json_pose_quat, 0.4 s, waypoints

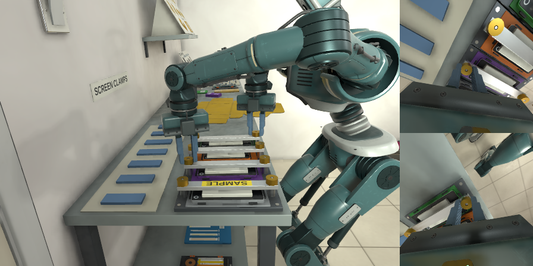R 296 108 53, -1 -1 -100, -90 44 0, 24. L 514 273 55, 0 -1 -100, -98 -19 0, 24. Base. Camera 487 897 343, -1 -94 -34, -100 4 -7
{"right": {"position": [0.296, 0.108, 0.053], "rotation": [0.004, 0.531, -0.847, 0.001], "gripper": 0.024}, "left": {"position": [0.514, 0.273, 0.055], "rotation": [0.003, 0.773, -0.634, 0.004], "gripper": 0.024}, "base": [0.000, 0.000, 0.000]}

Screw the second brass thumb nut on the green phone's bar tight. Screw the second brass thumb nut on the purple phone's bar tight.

{"right": {"rotation": [0.004, 0.071, -0.997, 0.003], "gripper": 0.014}, "left": {"position": [0.512, 0.271, 0.055], "rotation": [0.001, 0.379, -0.925, 0.004], "gripper": 0.013}}
